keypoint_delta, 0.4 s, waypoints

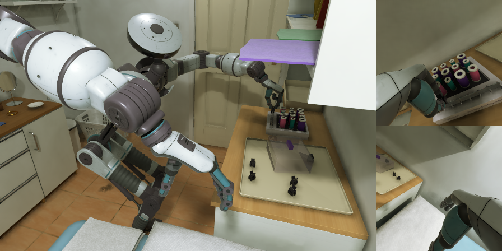R 12 411 455, 0 100 0, 98 0 -20, 119, tips 21 -14 152, 30 130 154, 6 130 155. L 519 600 1436, 7 100 -4, -98 7 17, 1, tips 22 -41 153, 25 -68 155, 9 -56 79. Base. Camera 701, 0 45 89, 100 0 0

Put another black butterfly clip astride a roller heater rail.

R500500500 L500503499504500500495500502t502489497i501510496m500500500 B500500500
